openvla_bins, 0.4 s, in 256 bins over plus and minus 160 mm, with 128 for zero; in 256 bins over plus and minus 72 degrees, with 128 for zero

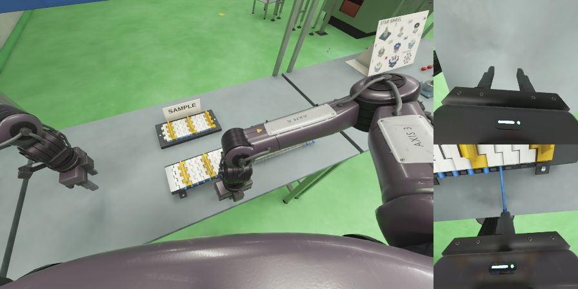R 52 183 616, 0 57 82, 93 -31 21, 0. L -423 121 589, -1 57 82, -40 -76 52, 50. Base. Camera 666, 0 -57 -83

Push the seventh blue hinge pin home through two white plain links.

115 102 146 128 128 128 1 128 128 128 128 128 128 115 128 128 128
